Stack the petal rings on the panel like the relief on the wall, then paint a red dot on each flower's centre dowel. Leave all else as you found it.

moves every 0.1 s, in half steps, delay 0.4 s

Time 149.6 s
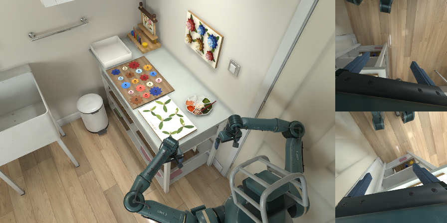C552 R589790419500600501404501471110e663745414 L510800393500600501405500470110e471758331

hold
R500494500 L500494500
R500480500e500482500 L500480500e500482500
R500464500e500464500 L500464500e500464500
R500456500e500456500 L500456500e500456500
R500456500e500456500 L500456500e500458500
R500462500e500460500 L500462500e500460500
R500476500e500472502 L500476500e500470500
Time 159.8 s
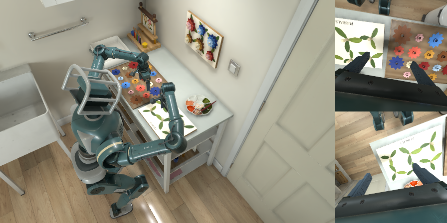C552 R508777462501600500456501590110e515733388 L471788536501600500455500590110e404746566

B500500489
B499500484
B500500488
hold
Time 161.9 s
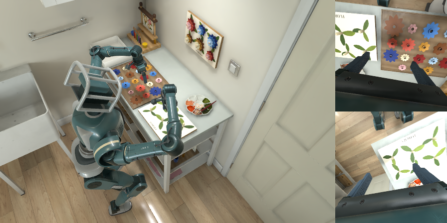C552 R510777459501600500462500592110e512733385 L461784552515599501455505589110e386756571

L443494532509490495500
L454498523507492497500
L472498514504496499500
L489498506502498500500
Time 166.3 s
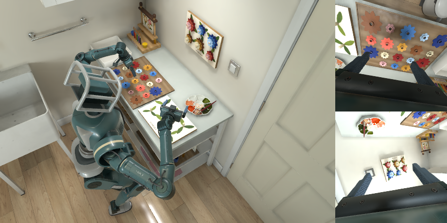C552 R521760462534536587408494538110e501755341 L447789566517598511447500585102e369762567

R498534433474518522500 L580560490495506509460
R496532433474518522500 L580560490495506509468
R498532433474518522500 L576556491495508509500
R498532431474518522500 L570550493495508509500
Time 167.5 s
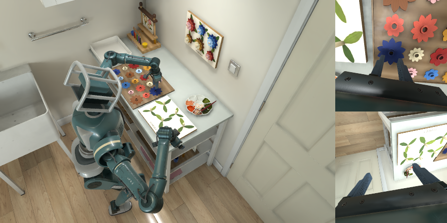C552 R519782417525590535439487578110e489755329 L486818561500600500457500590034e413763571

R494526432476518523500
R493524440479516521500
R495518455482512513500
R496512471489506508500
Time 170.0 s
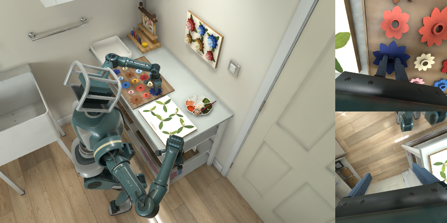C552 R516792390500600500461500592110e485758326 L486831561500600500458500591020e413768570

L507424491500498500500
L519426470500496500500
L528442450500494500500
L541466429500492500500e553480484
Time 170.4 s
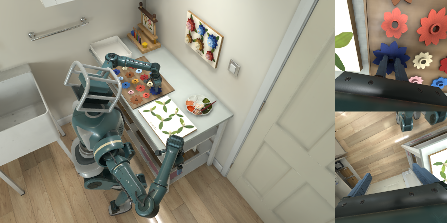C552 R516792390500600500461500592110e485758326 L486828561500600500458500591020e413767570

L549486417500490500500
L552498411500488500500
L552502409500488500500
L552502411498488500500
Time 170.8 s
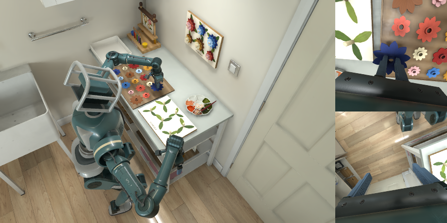C552 R516792390500600500461500592110e485758326 L491812553500600500455500589020e421761568

L552502411498488500500e567494458
Re498490502 L552502413500488500500
L552500413500490498500
L550502409500490498500
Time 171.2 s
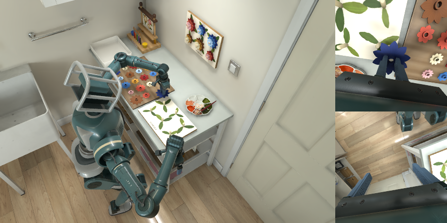C552 R516792390500600500461500592110e485758326 L503811533500600501447499585020e437761561

L550504411500488500500
L549502417500488500500
L546500422500490498500
L533500442500494498500
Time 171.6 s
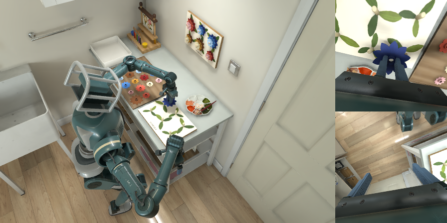C552 R516792391500600500461500592110e485757325 L515811514500600500440500580020e452760549

L519500467498496500500
L508500485498498500500
hold
L500500500
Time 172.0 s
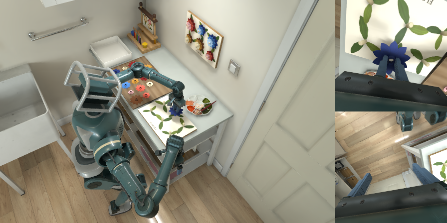C552 R516792390500600500461500592110e485757325 L525811496500600501433499575020e463760534

hold
L502500498
L507502491500498500500
L514504478500494500500
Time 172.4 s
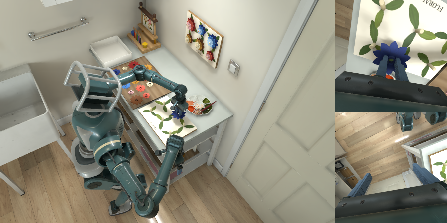C552 R516792390500600500461500592110e485757325 L527812493500600500432500574020e464761533

L526504460500490500500
L535506445500488498500e530496436
L532514448500488498500
L524520463500492498500
L513526482500496500500
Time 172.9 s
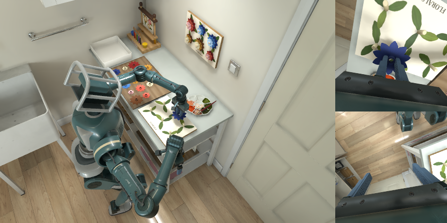C552 R516792391500600500461500592110e485757325 L529812491500600500431500572020e466761530

R500500500 L505528495500498500500
L500526500
L500524500
L500530500
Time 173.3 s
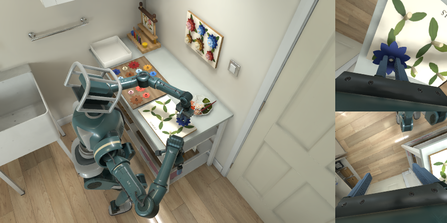C552 R516792390500600500461500592110e485758326 L536816480500600500425500566020e471763517

L500536500
L500532500
L498522500
L500510500
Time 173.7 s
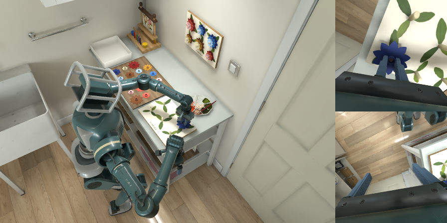C552 R516792390500600500461500592110e485758326 L536822479500600500425500566020e471766516

hold
L500500500
hold
L500500500500500500514
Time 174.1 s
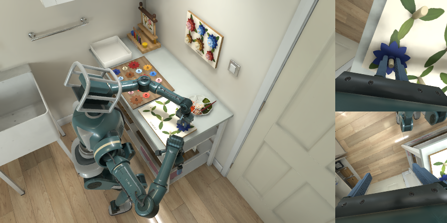C552 R516792390500600500461500592110e485758326 L536828479500600500425500566020e471769516

hold
hold
hold
L500498500
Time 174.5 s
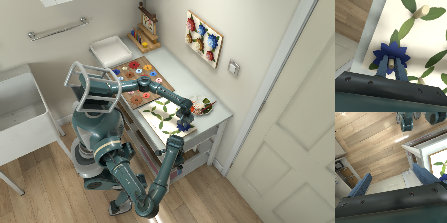C552 R516792390500600500461500592110e485758326 L536828480500600500425500566025e471769516

L500486500
L500466500
L497442504e499466508
L493426509e496454514
L476438523500502500500
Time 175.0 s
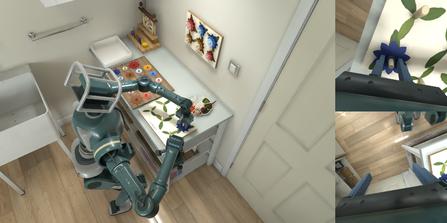C552 R516792390500600500461500592110e485758326 L536827479500600500425500566034e471768516

L455462540
L436484559500502500500
L425500569500504500500
L420506573500506502500
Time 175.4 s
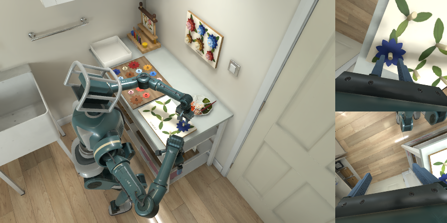C552 R516792390500600500461500592110e485757325 L534814481500600500425500566034e470761521

L418506574e432502589
L418506574500504502500e427496580
L418508572500506502500
L418508574500506502500
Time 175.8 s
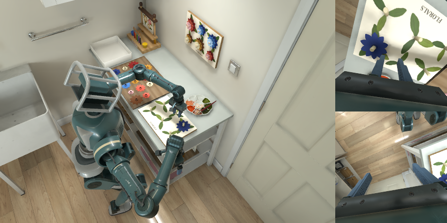C552 R516792390500600500461500592110e485757325 L522811492501600500426501568034e462760536

L418504574500504502500
L418506574500504502500
L420506573500504502500
L420506575500504500500e397502539
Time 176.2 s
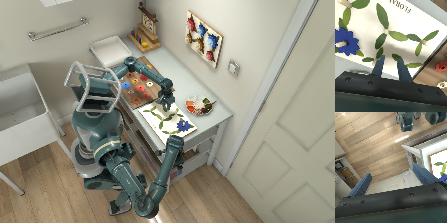C552 R516792390500600500461500592110e485758326 L502812510501600500430501571034e441761558

L420506575500506500500e396498529
L418506572
L420506573500504502500
L420506573502506502500
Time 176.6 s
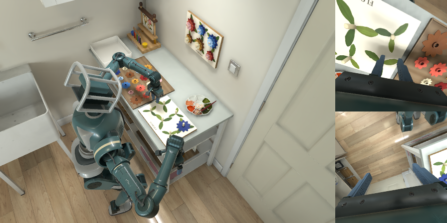C552 R516792390500600500461500592110e485758326 L486814524500600500431500573034e425762567

L420506573
L422504573500504500500
L422504573500504500500
L420506573500504502500
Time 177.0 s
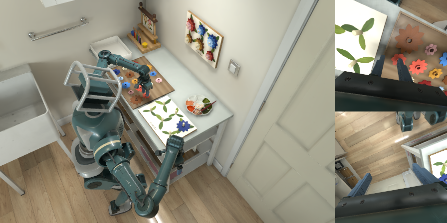C552 R516792390500600500461500592110e485757325 L468815541501600500434501575034e400763572

L420506573500506502500
L424504571502506500500
L429504564502504500500e436502470
L448504549e457504477
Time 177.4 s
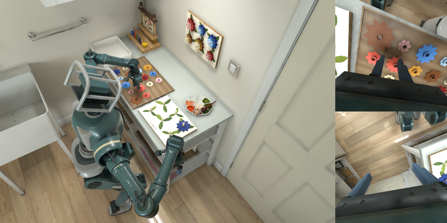C552 R516792390500600500461500592110e485757325 L450816557501600500437501577034e376764569

L469502530e476504488
L486500514
L495500503
hold
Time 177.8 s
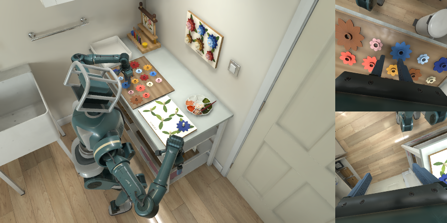C552 R516792390500600500461500592110e485758325 L431817573500600500440500580034e356764561

hold
L500514500500502500500
L500530500
L500546500
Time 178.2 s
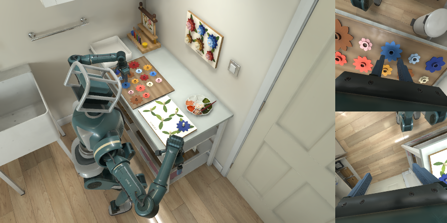C552 R516792390500600500461500592110e485758326 L428817576500600500440500580034e355764560

L500556500
L500548500
L500532500
L500514500
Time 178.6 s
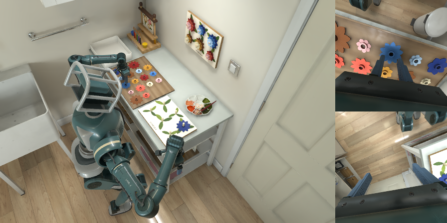C552 R516792390500600500461500592110e485758326 L428824576500600500441500580034e355764560

L500504500
hold
L500502500498500500482
hold
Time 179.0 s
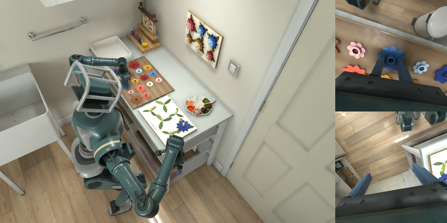C552 R516792390500600500461500592110e485758326 L428831576500600500441500580034e356764561

L500502500500500500500
hold
hold
hold
L500494500
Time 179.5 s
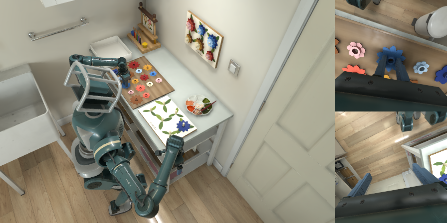C552 R516792390500600500461500592110e485758325 L428831576500600500441500580020e356764561

L500480500
L504456499
L507428497
L516418486
L533430471500502500500
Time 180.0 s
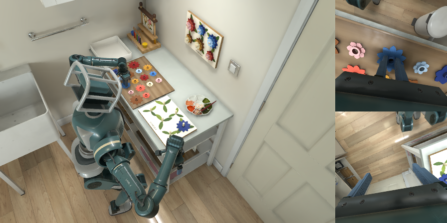C552 R516792390500600500461500592110e485758325 L428830576500600500441500580020e356764561

L552452453
L568476438500502502500
L575494431
L576502429500502500500
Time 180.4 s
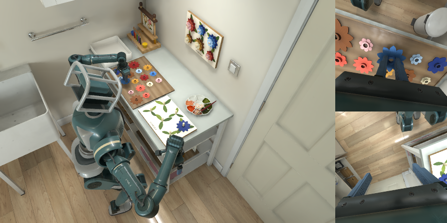C552 R516792390500600500461500592110e485758326 L430815574500600500441500580020e358764562

Re500500502 L576502429e589492526
L578502429498502498500e594488519
L577500431498504498500
L577502431
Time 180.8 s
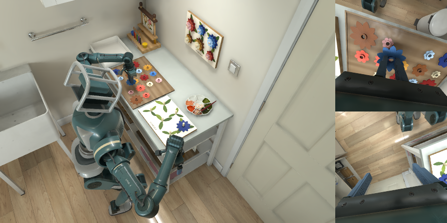C552 R516792390500600500461500592110e485758326 L446810560499600500442499581020e375764569

L577502431500502500500
L578502429500502500500
L578502429e604490482
L575502431500502498500
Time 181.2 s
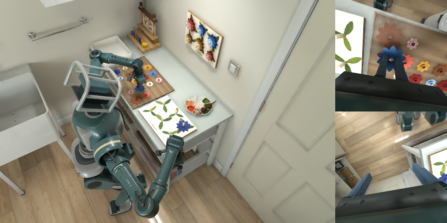C552 R516792390500600500461500592110e485758325 L461811547500600500443500582020e391762572

L578500429500504498500
L578502429
L577502431498502500500
L578500429
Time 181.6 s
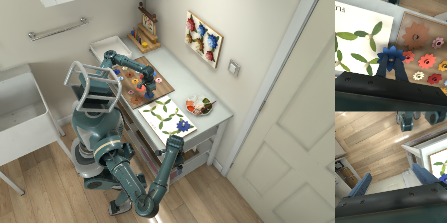C552 R516792390500600500461500592110e485758325 L478811531499600500444500583020e415761570

L575500431500502498500
L577502431500504498500e577492433
L577502433
L573500434500502498500
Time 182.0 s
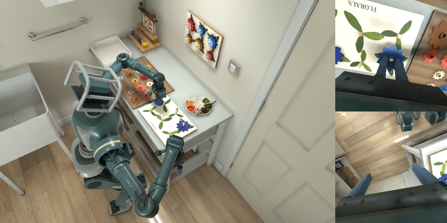C552 R516792390500600500461500592110e485758326 L496811515499600500446500584020e437761561

L559500446500502498500
L540500466
L521500481
L507500493
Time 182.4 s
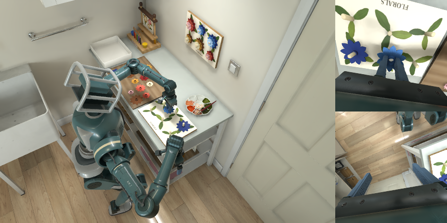C552 R516792390500600500461500592110e485759326 L513811500499600500448500585020e455760546

hold
hold
L511500492500502500500
L525502480
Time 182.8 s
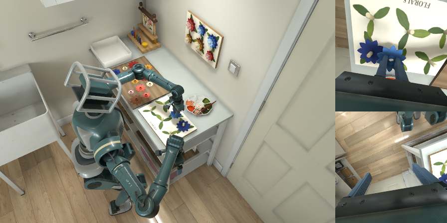C552 R516792390500600500461500592110e485758326 L523812491500600500448500586020e463761535

L542506462500502500500
L554508452500504500500
L547516457
L533524469500502498500
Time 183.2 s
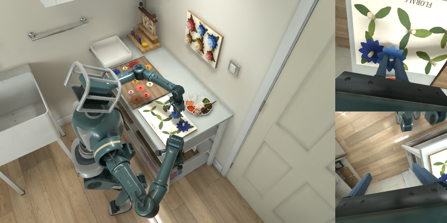C552 R516792390500600500461500592110e485758326 L525811490500600500449500586020e465761532

L517528484
L507528495
L502530500
L500530500
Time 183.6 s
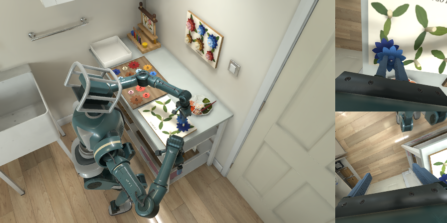C552 R516792390500600500461500592110e485758326 L534814481499600500451500587020e470762520

L500528498
L500524500
L500516500
hold
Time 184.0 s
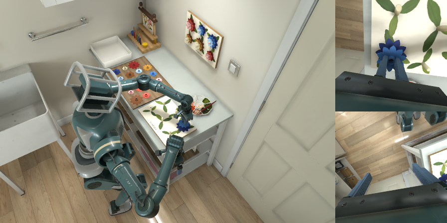C552 R516792390500600500461500592110e485758326 L536821479500600500451500587020e471767516

hold
L500498500500500500514
hold
hold
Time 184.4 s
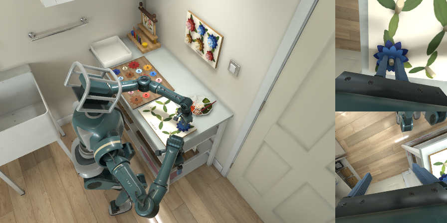C552 R516792390500600500461500592110e485758326 L536825479500600500451500587020e471768516

L500500500
L500498500
L500486500
L500468502e502476502
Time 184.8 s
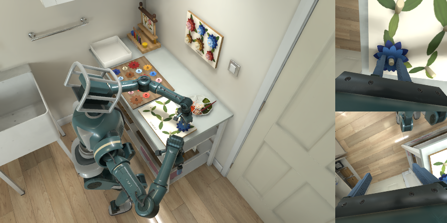C552 R516792390500600500461500592110e485758326 L536825479500600500451500587034e471768516

L497446508
L489434517
L476450541
L460478565
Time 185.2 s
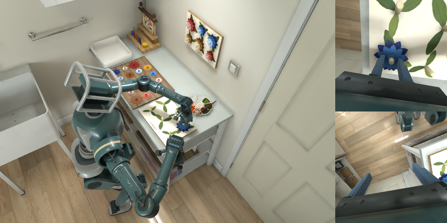C552 R516792390500600500461500592110e485759326 L536821479500600500451500587034e471766517

L451494582e456498590
L446502591e448496591
L443504592500498502500
L441506592
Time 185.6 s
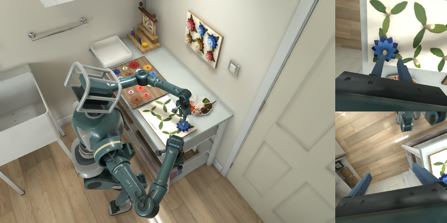C552 R516792390500600500461500592110e485759326 L532811486501600500451500587034e469761522

L443506592
L443504594
L443504594e424498561
L443506594500498502500
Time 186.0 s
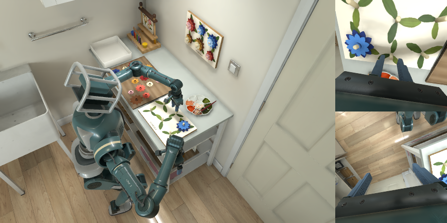C552 R516792390500600500461500592110e485759326 L520811506500600500450500587034e458761542

L443504594
L443504594
L443504594
L443504592e425502529
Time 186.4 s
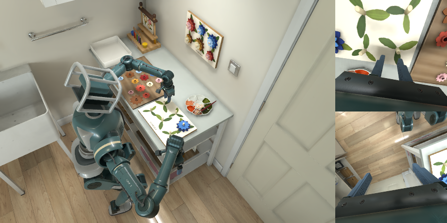C552 R516792390500600500461500592110e485759326 L505813529500600500450500586034e437762561

L443506592500498500500e426498523
L443506594e431498518
L443506592
L443504592
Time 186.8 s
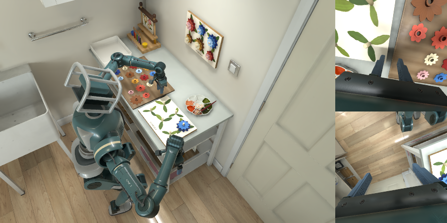C552 R516792390500600500461500592110e485759326 L492814550500600499449500586034e420763569

L443504592502498500500
L443504594
L445504593
L443504594
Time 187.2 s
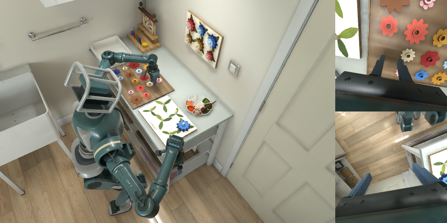C552 R516792390500600500461500592110e485759326 L479815571500600499449501586034e405764572

L443506594
L443506592500498502500e478498499
L446504591e486496500
L451504582e492498499
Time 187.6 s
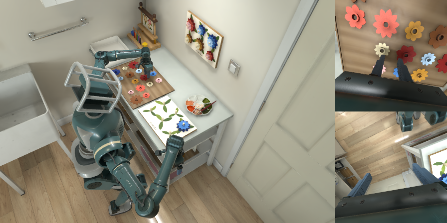C552 R516792390500600500461500592110e485759326 L466816592500600500448500585034e394765572

L462504563e496500499
L478502539e500500500
L491500519e500500500
Le498498500
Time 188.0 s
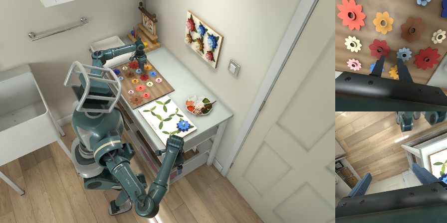C552 R516792390500600500461500592110e485758326 L455817609500600499447501585034e391765572

hold
hold
L500514500
L500530500502498498500
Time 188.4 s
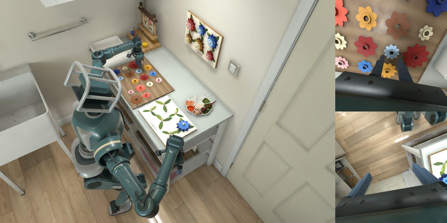C552 R516792390500600500461500592110e485758326 L450817617500600499447500585034e391765572

L498546500
L498554502
L500548500
L500532500
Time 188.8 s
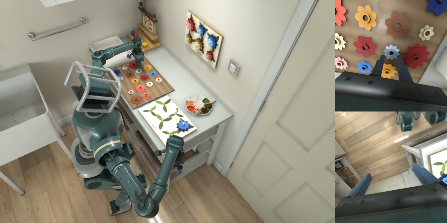C552 R516792390500600500461500592110e485758326 L451820617500600500447500585034e391765572

L500516500
hold
hold
L500504500500500500482
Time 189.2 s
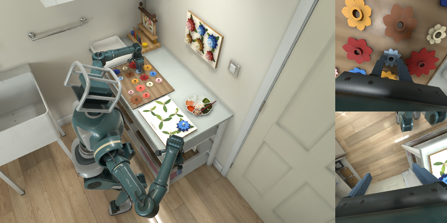C552 R516792390500600500461500592110e485758326 L450830617500600501447500585034e391768572

hold
hold
L500502500
hold
